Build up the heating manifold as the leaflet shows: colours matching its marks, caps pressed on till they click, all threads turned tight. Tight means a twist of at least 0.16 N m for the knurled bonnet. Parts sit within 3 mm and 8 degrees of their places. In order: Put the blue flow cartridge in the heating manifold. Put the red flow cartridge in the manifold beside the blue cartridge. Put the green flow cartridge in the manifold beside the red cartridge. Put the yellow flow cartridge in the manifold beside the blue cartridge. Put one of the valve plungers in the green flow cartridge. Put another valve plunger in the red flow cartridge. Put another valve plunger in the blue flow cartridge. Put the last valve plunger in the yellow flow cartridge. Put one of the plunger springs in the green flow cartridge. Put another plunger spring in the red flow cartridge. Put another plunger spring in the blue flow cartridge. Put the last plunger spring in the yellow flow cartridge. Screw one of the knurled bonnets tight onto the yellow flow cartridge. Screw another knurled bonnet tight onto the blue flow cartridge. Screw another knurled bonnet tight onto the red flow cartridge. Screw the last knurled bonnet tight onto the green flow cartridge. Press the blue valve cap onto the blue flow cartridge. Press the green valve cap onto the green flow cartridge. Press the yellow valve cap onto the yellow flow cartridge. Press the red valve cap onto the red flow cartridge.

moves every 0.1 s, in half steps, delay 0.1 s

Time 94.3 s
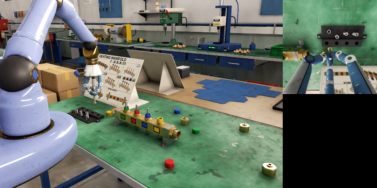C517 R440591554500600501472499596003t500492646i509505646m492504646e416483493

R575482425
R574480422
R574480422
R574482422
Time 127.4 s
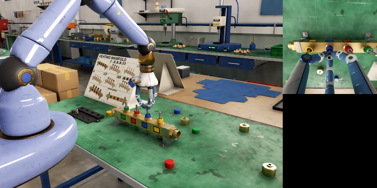C517 R504592505500600500472500596010t500486646i511506646m489506646e449479473

R500510500
R500510500
R500510500
R500510500
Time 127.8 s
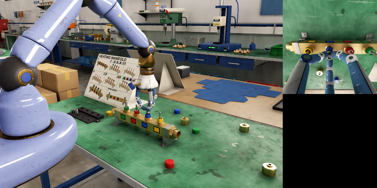C517 R504594505500600500472500596010t500486646i511506645m489506646e450480474

R501510498
R501510498
R500510500
R500510500
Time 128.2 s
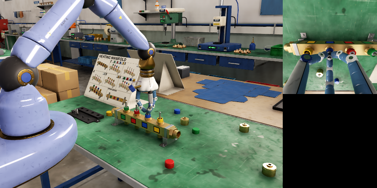C517 R504597505500600500472500596010t500486646i511506645m489506646e451481474

R500510500
Rt500510495i489493493
R500502500
hold
hold
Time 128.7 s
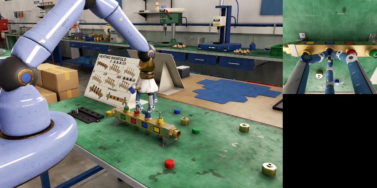C517 R504598505500600500472500596010t500486645i511506645m489506646e452482475

R500498500t500505498i494496497m505497497
Rt500499500i499500500m501500500
R500496500i501500500m499500500
R500494500t500499500i501501500m499501500
R500486500t500498499i502501499m498501499
R498474499t500497500m498501500
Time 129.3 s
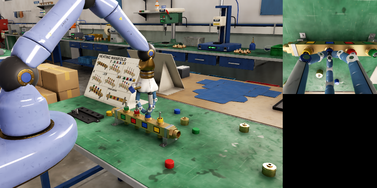C517 R504597505500600500472500596014t500484646i513507646m487507646e451481474

R495456502t500495500i505503500m495503500
R486444508t500496501i505503501m495503501
R462452527i504503501
R434468546e451478510
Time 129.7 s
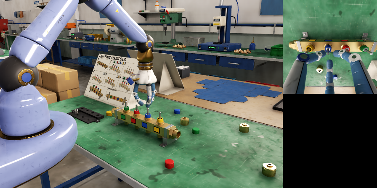C517 R502588506500600500472500596024t500479646i517509646m482509646e448477472

R417488557t500499500m499501500e448486520
R410506560
R409514562
R408514564
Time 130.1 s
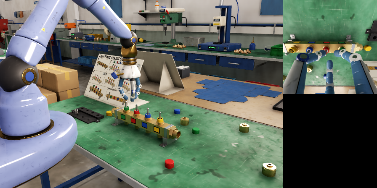C517 R484586519500600500472500596027t500478646i518511646m481510646e437474475

R408516561
R408516561
R409514562
R409514562
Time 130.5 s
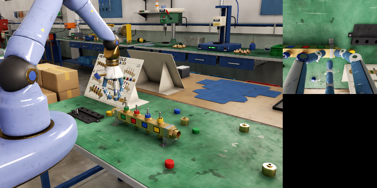C517 R464590532500600500472500596027t500478646i518511646m481510646e428475481

R409516562e455518532
R408516561e452522533
R408514561e456524531
R409514562e458526532
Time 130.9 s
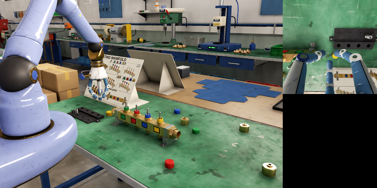C517 R444593546500600499472501596027t500478646i518511646m481510646e419479488

R409516562e458530532
R409516562e456534531
R410516560
R414522558
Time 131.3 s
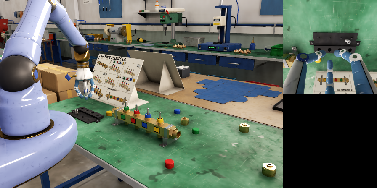C517 R424596560500600499472501596027t500478646i518511646m481510646e409486495

R431538547
R452550533
R475546516
R490536506
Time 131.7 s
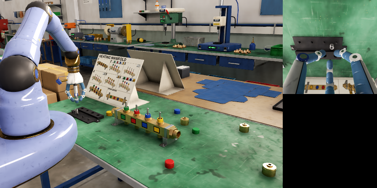C517 R410605569500600499472501596027t500478646i518511646m481511646e402496502

R497522501
R502510501
hold
R501502498
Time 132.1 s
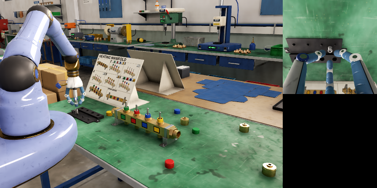C517 R410609569500600500472500596027t500478646i518511646m481511646e401499504

hold
hold
hold
R498512499t500504500i497498500m504498500
R496528500
